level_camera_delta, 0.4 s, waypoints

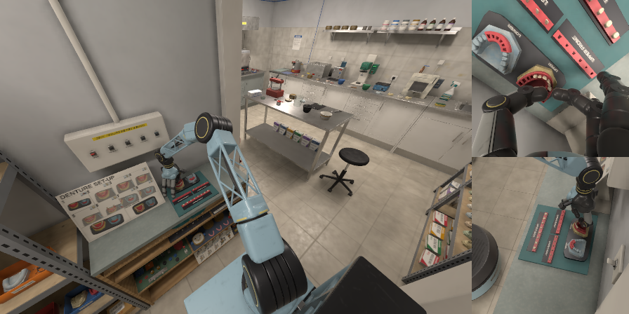R -419 848 728, 0 100 0, -18 0 -98, 7, tips 0 -17 158, 30 95 176, 0 13 159, -30 95 176. Camera 914, 0 64 77, 100 0 0

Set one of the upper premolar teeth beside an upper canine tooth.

R570490470493463499499t500500500i500526483m500500500r500526483
